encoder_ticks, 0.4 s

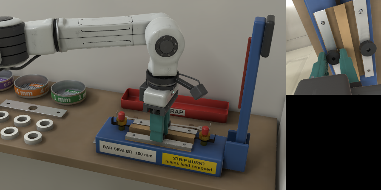R joints 3 82 85 78 -81 -94 -154, 725 -384 81, 0 0 -100, 96 -28 0, 24. Torso joints 295. Camera -92 -416 618, 88 8 -48, 10 -99 3
2082,2985,3011,2933,1122,981,295,24,295

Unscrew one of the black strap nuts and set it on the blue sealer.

2080,2985,3015,2932,1122,985,640,39,298
